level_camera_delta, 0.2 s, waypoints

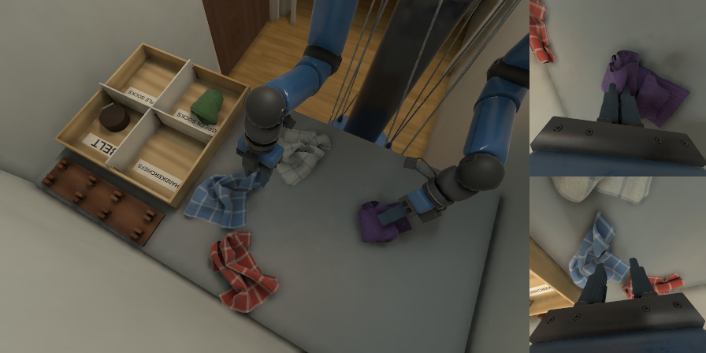R -46 615 252, -13 97 -20, 82 -1 -57, 39. L 282 681 154, -56 79 -23, 73 61 30, 8. Base. Camera 731, -4 93 37, 100 4 0

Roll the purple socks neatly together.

R500500500 L505507502498496505497 B500500500
